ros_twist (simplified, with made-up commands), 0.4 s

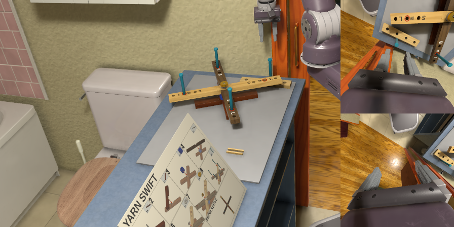R 318 -146 311, 0 0 -100, 0 100 0, 94. L 466 171 210, -1 0 -100, 44 90 0, 39. Base. Camera -1062 898 1078, 81 -15 -57, -29 -94 -16

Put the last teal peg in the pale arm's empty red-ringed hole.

right_twist: {linear: {x: 0.000, y: 0.000, z: 0.000}, angular: {x: 0.00, y: 0.00, z: 0.00}}
right_gripper: {position: 0.094}
left_twist: {linear: {x: 0.008, y: -0.008, z: -0.139}, angular: {x: 0.00, y: 0.00, z: 0.00}}
left_gripper: {position: 0.039}
cmd_vel: {linear: {x: 0.000, y: 0.000}, angular: {z: 0.000}}
